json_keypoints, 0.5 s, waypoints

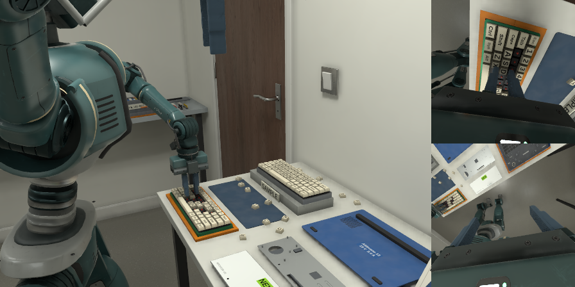R 330 -254 552, 0 0 -100, 0 -100 0, 110. L 284 335 46, 0 0 -100, 96 26 0, 21. Base. Camera 276 -852 599, 8 94 -32, 99 -10 -6
{"right": {"points": [329.8, -253.9, 671.6, 329.8, -188.9, 551.6, 329.8, -318.9, 551.5]}, "left": {"points": [283.8, 335.5, 165.9, 303.2, 340.6, 45.9, 264.0, 329.9, 46.0]}, "base": [0.0, 0.0, 0.000]}

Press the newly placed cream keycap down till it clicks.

{"right": {"points": [329.8, -254.0, 671.3, 329.8, -188.9, 551.3, 329.8, -318.9, 551.3]}, "left": {"points": [284.1, 335.9, 166.5, 296.7, 339.2, 46.5, 271.1, 332.1, 46.5]}, "base": [0.1, 0.0, 0.000]}
